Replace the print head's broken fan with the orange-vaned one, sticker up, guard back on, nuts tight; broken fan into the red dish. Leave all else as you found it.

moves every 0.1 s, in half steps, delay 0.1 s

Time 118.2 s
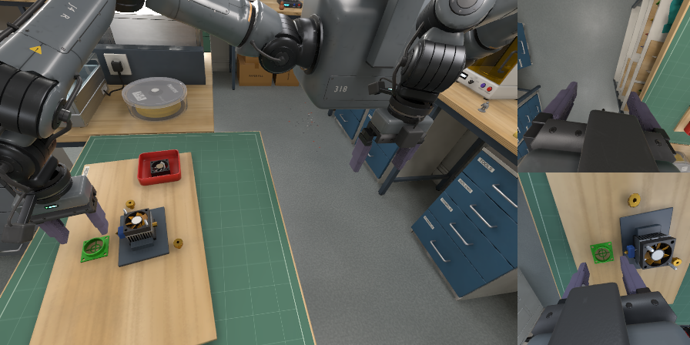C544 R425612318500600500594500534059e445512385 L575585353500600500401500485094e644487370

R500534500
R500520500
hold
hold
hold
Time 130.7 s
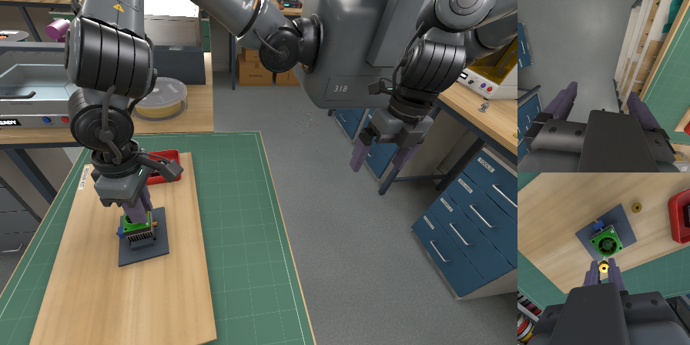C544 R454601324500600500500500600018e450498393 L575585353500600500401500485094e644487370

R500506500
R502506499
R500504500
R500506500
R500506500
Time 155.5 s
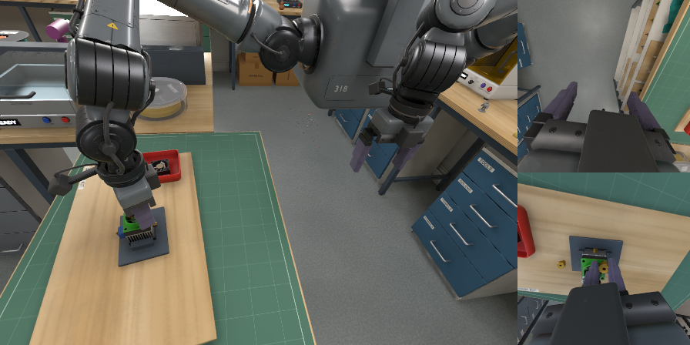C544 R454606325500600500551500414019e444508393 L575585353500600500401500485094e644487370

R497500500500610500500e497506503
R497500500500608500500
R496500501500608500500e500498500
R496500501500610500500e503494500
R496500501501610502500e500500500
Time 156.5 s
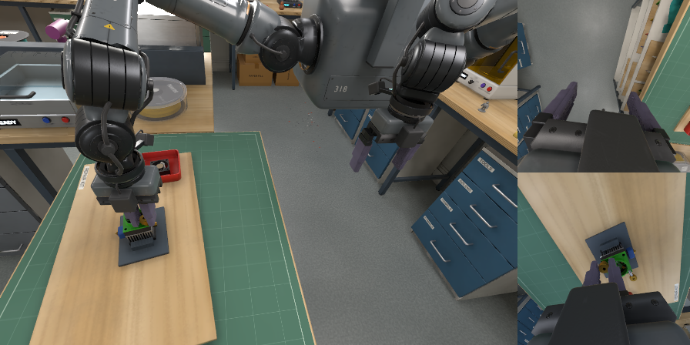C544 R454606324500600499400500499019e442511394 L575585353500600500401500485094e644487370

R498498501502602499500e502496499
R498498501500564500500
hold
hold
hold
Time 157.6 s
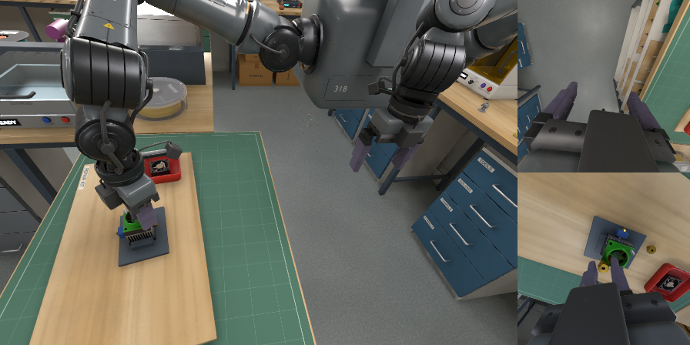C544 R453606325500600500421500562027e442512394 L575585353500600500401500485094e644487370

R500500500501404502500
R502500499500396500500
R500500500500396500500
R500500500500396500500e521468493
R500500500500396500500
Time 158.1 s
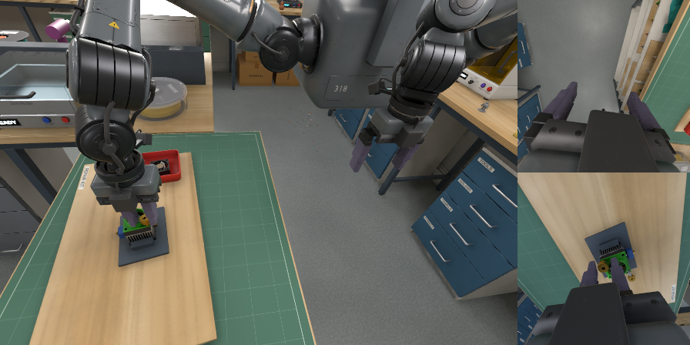C544 R453606325500600500403500476027e445505392 L575585353500600500401500485094e644487370

R500498500500394500500
R500498500500394500500
R500500500500396500500
R500500500500396500500e525470487
R500500500500394500500
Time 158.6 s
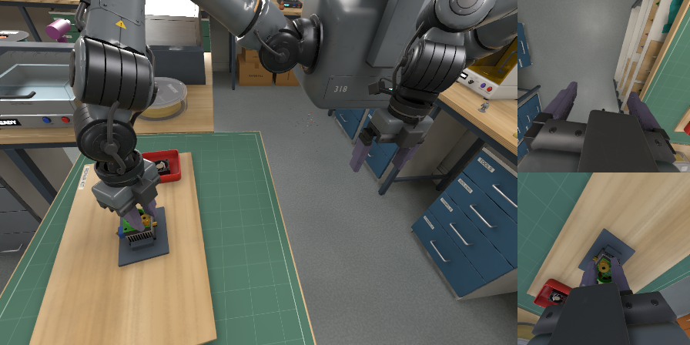C544 R453606325500600500468500405027e451498390 L575585353500600500401500485094e644487370

R500500500500394500500
R500500500500396500500
R500500500498396501500
R500500500500396500500e510490497
R500500500500396500500e497502503
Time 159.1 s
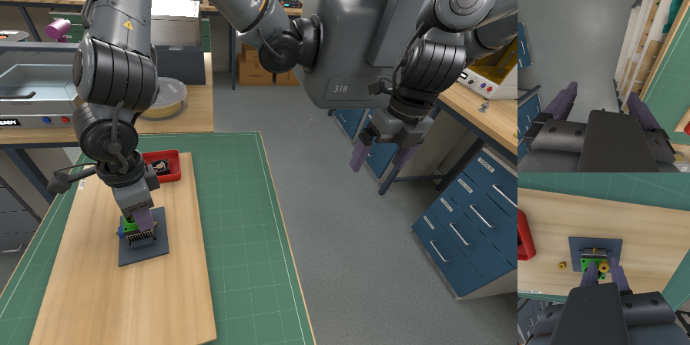C544 R453606325500600500563500422027e458491387 L575585353500600500401500485094e644487370

R500500500500394500500e500498500
R500500500500394500500e500498500
R500500500500396500500e503498500
R500500500500396500500e497502503
R500500500500394500500e497502503
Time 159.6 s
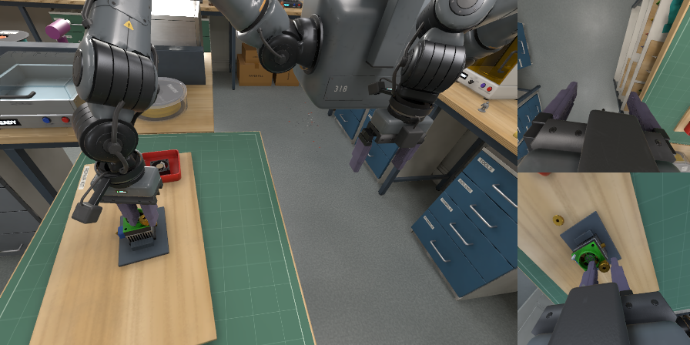C544 R453606325500600500599500511027e458490387 L575585353500600500401500485094e644487370

R499500498500394500500e498500501
R500500500500396500500e503498500
R500500500500420500500e497504503
R500500500500462500500
hold
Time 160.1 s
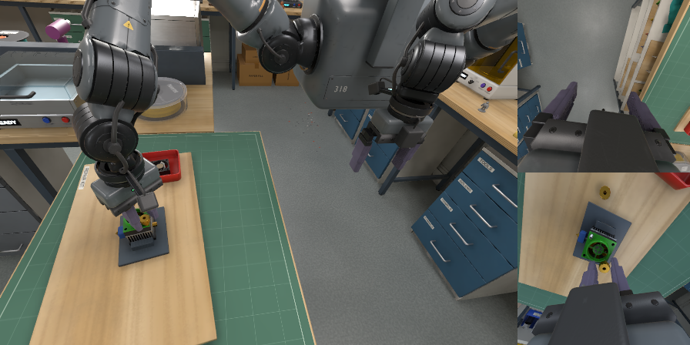C544 R453606325500600500556500583027e458491387 L575585353500600500401500485094e644487370

hold
hold
R500500500500500500473
hold
hold
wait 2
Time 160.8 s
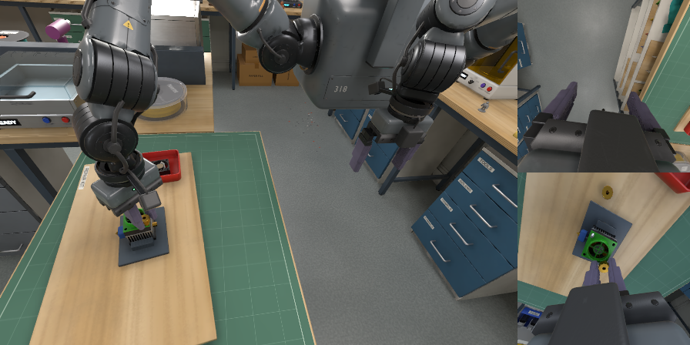C544 R453606325500600500555500584019e458491387 L575585353500600500401500485094e644487370

hold
R500500500500524500500
R500500500500566500500
R499500498500596500500
R499500498500604500500
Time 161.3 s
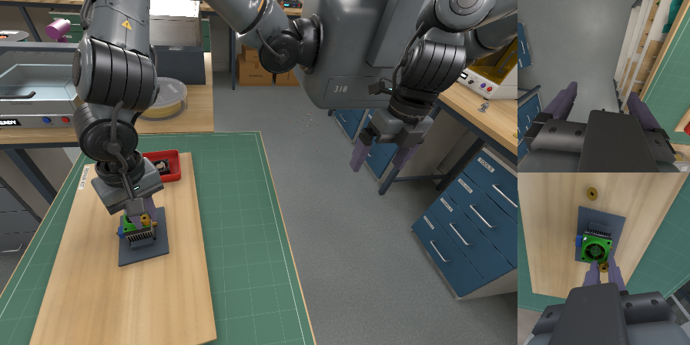C544 R453606325500600500579500561019e456493388 L575585353500600500401500485094e644487370

R499500498500604500500
R499500498500604500500
R499500498500606500500
R497500500500606500500
R497500500500604500500
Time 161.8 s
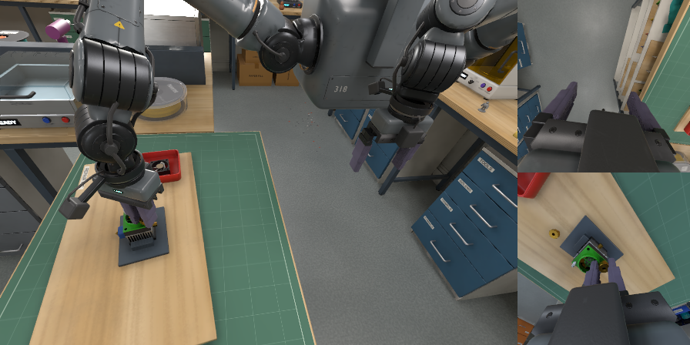C544 R454606325500600500594500466019e449500391 L575585353500600500401500485094e644487370

R497500500500604500500
R497500500500606500500
R497500500498606501500
R497500500498604501500
R497500500500604500500e488522505
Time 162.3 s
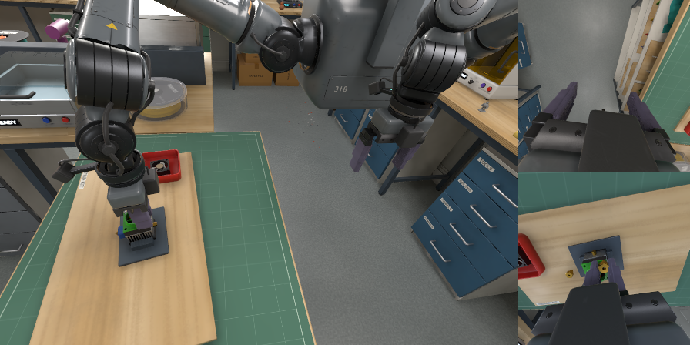C544 R454606325500600500522500402019e444509393 L575585353500600500401500485094e644487370

R497500500500606500500e499502498
R497500500500606500500e500498500
R497500500500606500500e500500500
R498500501500604500500e503496497
R498500501500604500500
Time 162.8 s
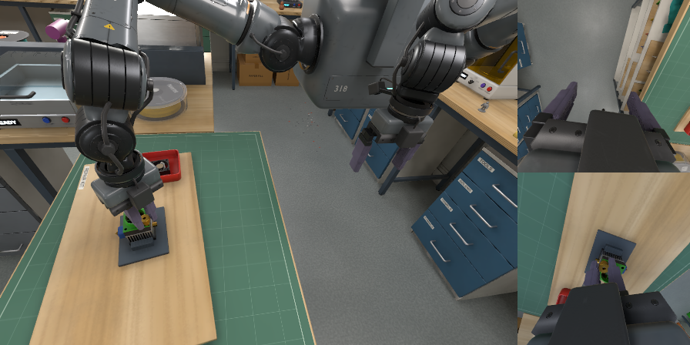C544 R454606325500600500429500429019e442511393 L575585353500600500401500485094e644487370

R498500501500606500500e502498499
R498500501500604500500
R498500501500604500500e505494496
R498500501500606500500e503494497
R498500501500606500500
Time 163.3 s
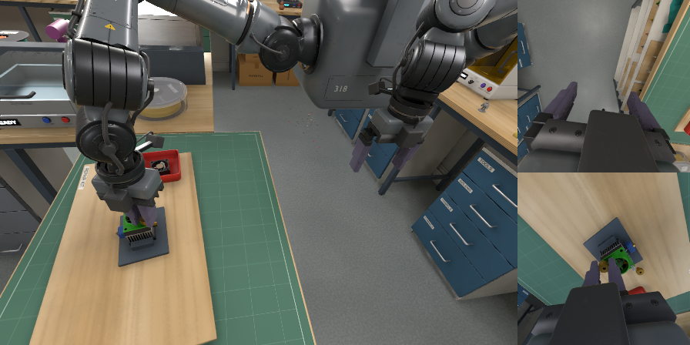C544 R454606325500600500402500521019e442511393 L575585353500600500401500485094e644487370

R497500500500582500500
R497500500500540500500
hold
hold
R498500501500500500513
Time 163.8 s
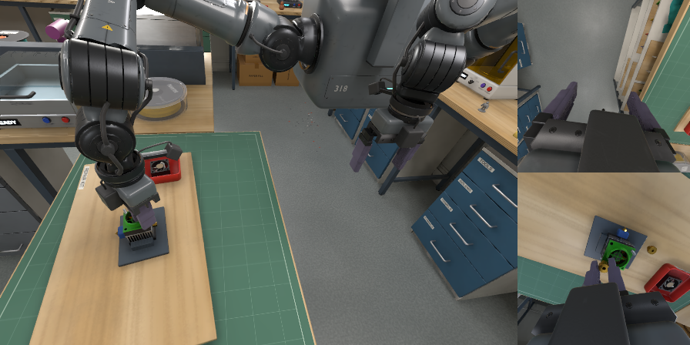C544 R453606325500600500423500563019e441514394 L575585353500600500401500485094e644486370

hold
hold
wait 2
R502500499
R500498500500498500500
R497484503500486500500
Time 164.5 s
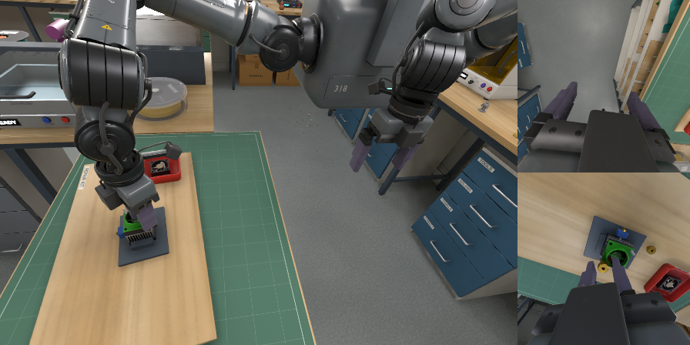C544 R453606325500600500423500563032e441514394 L575585353500600500401500485094e644486370

R494472508500468500500
R481478521500438500500e510466525
R467490535500410500500e512462534
R462496542500398500500e512462537
R462498542500394500500
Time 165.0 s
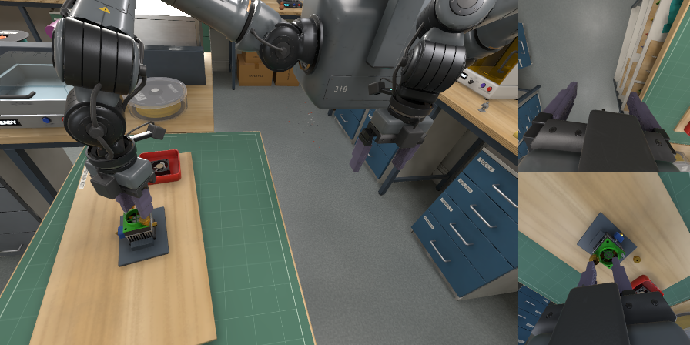C544 R449602329500600500403500523032e443507399 L575585353500600500401500485094e644487370

R462500542500394500500
R462500542501394502500
R462504542501394502500
R465510539500396500500e521468513
R473526530500396500500e516476500
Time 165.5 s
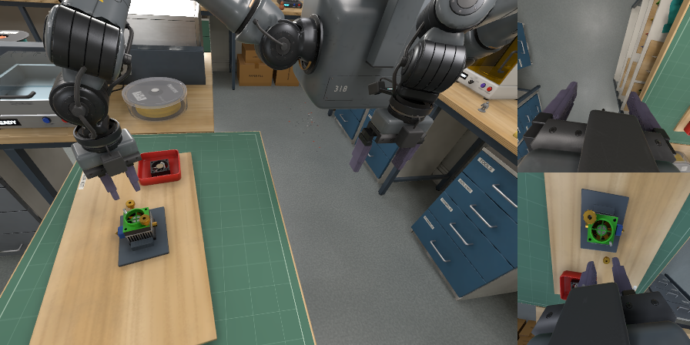C544 R438602341500600500429500430032e447498407 L575585353500600500401500485094e644487370

R481542521500394500500e507490486
R489552512500396500500e502500477
R494552505498404501500
R498540501500432500500
R500526500500462500500
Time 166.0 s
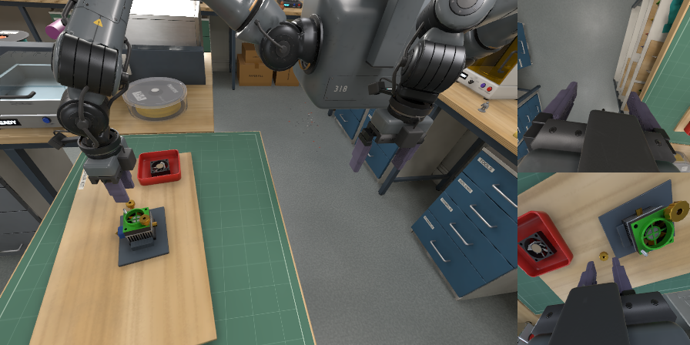C544 R434613346500600500518500402032e449495403 L575585353500600500401500485094e644487370

R500512500498484501500
hold
R500500500
hold
hold
R502514499
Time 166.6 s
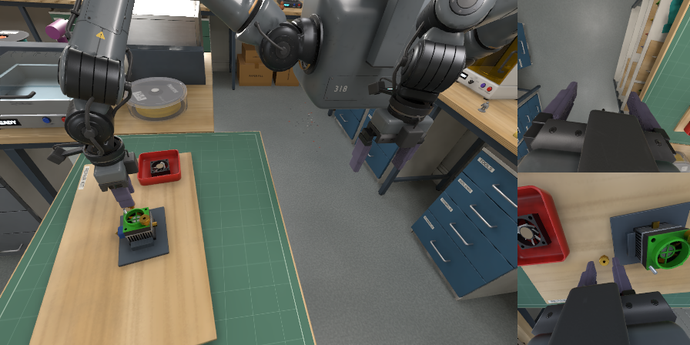C544 R434617346500600500535500406032e449496402 L575585353500600500401500485094e644487370

R500526497
R502526499
R500518500
R498510501
hold
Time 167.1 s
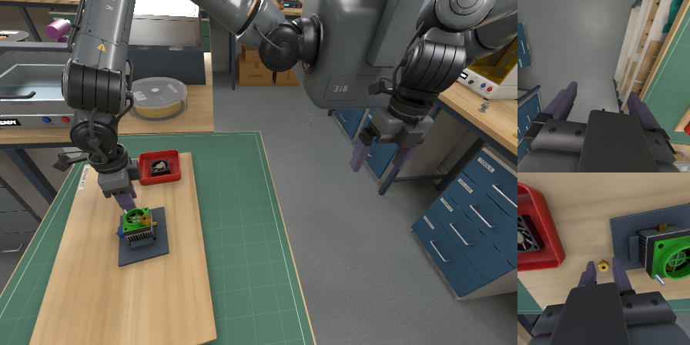C544 R434622346500600500535500406032e447500400 L575585353500600500401500485094e644487370

hold
hold
R500500500500500500468
hold
hold
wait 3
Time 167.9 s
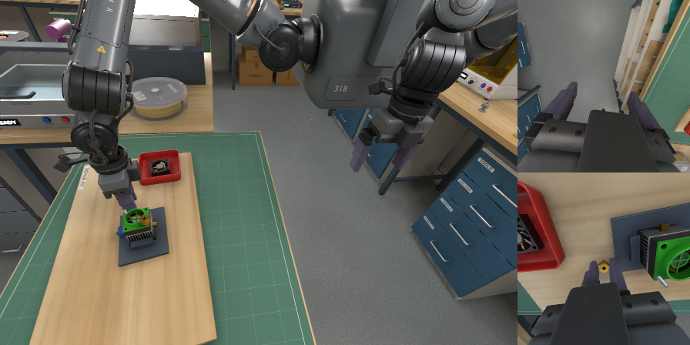C544 R434622346500600500535500406019e447500400 L575585353500600500401500485094e644487370

hold
hold
R500490500500488500500
R500474500500468500500
R500462497500442500500
R502454499500414500500
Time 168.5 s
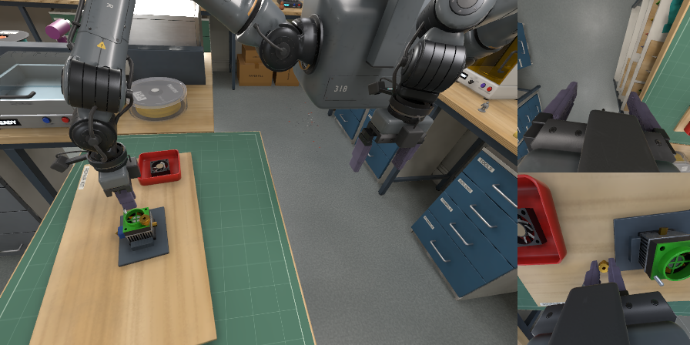C544 R434619346500600500546500411019e448497400 L575585353500600500401500485094e644487370

R502452499500398500500
R502452496502394499500e533462499
R502454493502392499500e513482515
R502454490500392500500e499494527
R507458486500394500500e497500521
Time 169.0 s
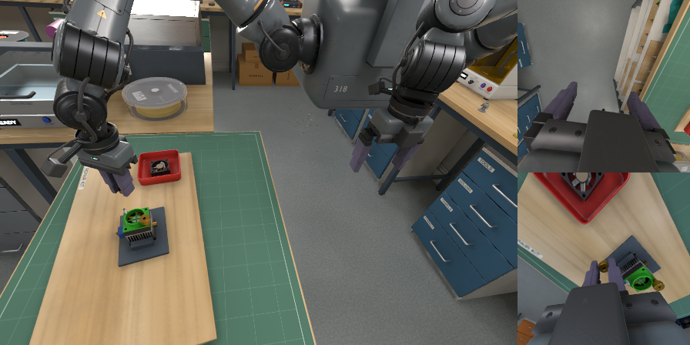C544 R434607345500600500599500484019e456488401 L575585353500600500401500485094e644487370

R512462477500392500500e496502508
R514474467500392500500e495508494
R517488460500392500500e500504474
R518500459501392502500e511498460
R518504456500394500500e507502461
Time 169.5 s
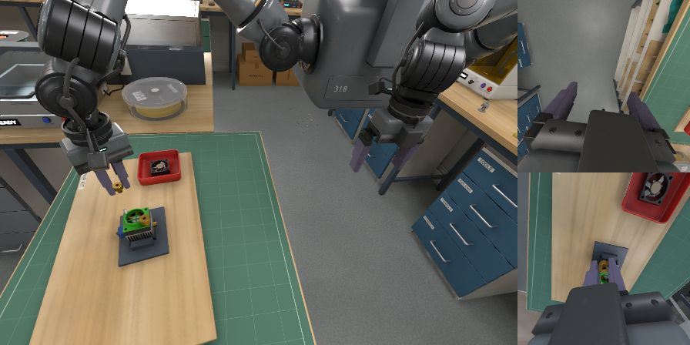C544 R437598338500600500565500576019e455488401 L575585353500600500401500485094e644487370

R516508466500416500500e503506469
R509514482500450500500e502506480
R502514493500478500500
hold
R500500500500498500500
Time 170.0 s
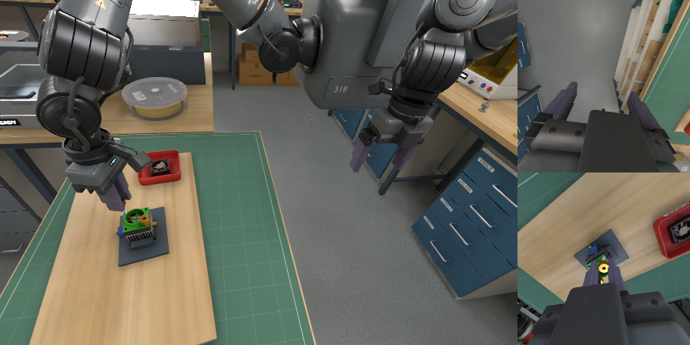C544 R441601331500600500507500600019e457489394 L575585353500600500401500485094e644487370

R500500500
hold
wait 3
R500502500
R502504499
R502504499
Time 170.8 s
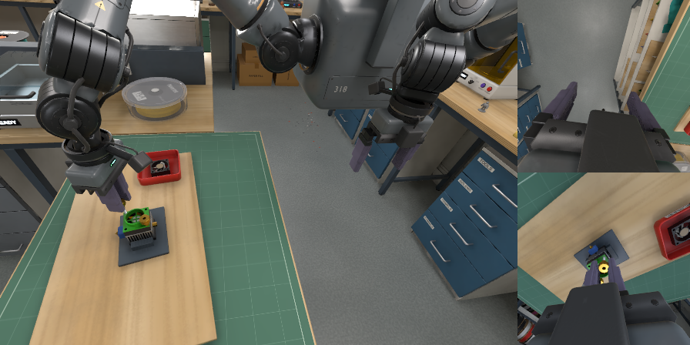C544 R441601330500600500506500600019e457489394 L575585353500600500401500485094e644487370

R500504500
R500506500
R500506500
R500506500
R500506500
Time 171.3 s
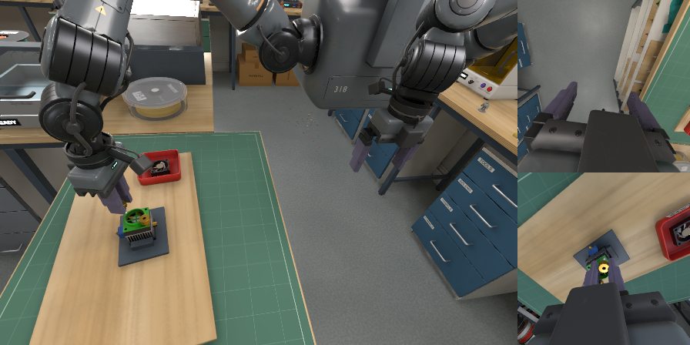C544 R441603330500600501506499600019e456490393 L575585353500600500401500485094e644487370

hold
hold
hold
R500506500
R500510500
R500510500
